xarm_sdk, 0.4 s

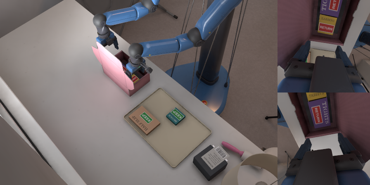R 548 -263 149, 1 13 -99, 100 -3 0, 88. L 555 -28 149, 0 -13 -99, -100 3 -1, 83. Base. Camera 1125 766 1455, -32 -45 -84, -73 67 -8
right.set_servo_cartesian([547.9, -262.5, 148.5, 179.7, -7.5, 88.6])
right.set_gripper_position(799)
left.set_servo_cartesian([555.3, -27.7, 148.9, -179.6, -7.5, -91.7])
left.set_gripper_position(754)
base.move(0.0, 0.0, 0.0)

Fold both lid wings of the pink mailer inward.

right.set_servo_cartesian([569.7, -345.5, 186.0, 180.1, -20.6, 88.5])
right.set_gripper_position(437)
left.set_servo_cartesian([581.0, 54.1, 185.9, -179.9, -20.7, -91.7])
left.set_gripper_position(392)
